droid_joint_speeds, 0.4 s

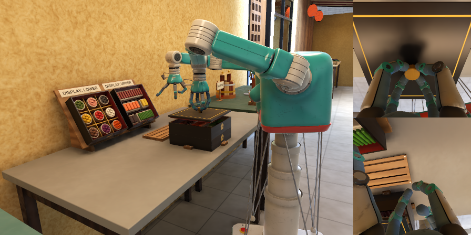R joints 89 42 -66 73 92 -98 -145, 555 -177 955, -1 -1 -100, -97 -26 1, 105, tips 0 -99 105, 9 0 123, 0 19 91, -8 0 123. L joints 113 38 -93 106 -70 72 20, 387 47 939, 0 0 -100, 41 -91 -1, 20, tips 0 17 122, 17 0 121, 0 -17 122, -17 0 121. Torso joints 371. Base. Camera 222 1207 1188, 23 -94 -24, -97 -22 -4

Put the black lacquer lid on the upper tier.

[0.00, 0.00, 0.00, 0.00, 0.00, 0.00, 0.00, 0.17, 0.000, 0.000, 0.000, 0.000, 0.000, 0.000, 0.000, 0.000, 0.000, 0.000, 0.000, 0.000, -0.01, -0.02, -0.01, 0.00, -0.02, -0.02, 0.02, 0.95, 0.000, 0.000, 0.000, 0.000, 0.000, 0.000, 0.000, 0.000, 0.000, 0.000, 0.000, 0.000, 0.000, 0.000, 0.000, 0.000]
